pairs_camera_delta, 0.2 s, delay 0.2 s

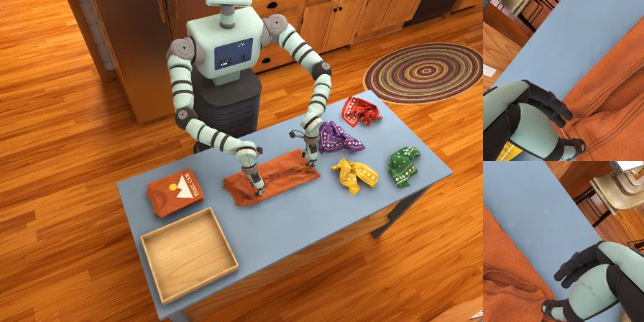R 59 116 1352, -11 45 89, 54 78 -33, 26, tips 13 20 105, 18 59 105, 4 59 105. L 290 -5 1453, -14 34 93, -41 -88 26, 26, tips 13 -20 105, 18 -59 106, 4 -58 105. Base. Camera 2098, 3 -57 -82

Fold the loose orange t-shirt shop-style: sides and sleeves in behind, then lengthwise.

R: position x=-9 y=-23 z=-14 rotation rx=-1.7 ry=+0.9 rz=-0.7 grip=+1 thumb thumb_x=+0 thumb_y=-1 thumb_z=+0 index index_x=+0 index_y=+1 index_z=+0 middle middle_x=+0 middle_y=+0 middle_z=+0 | L: position x=+4 y=-18 z=-15 rotation rx=-5.1 ry=+1.9 rz=-1.4 grip=+1 thumb thumb_x=+0 thumb_y=-1 thumb_z=+0 index index_x=+0 index_y=+0 index_z=+0 middle middle_x=+0 middle_y=+0 middle_z=+0
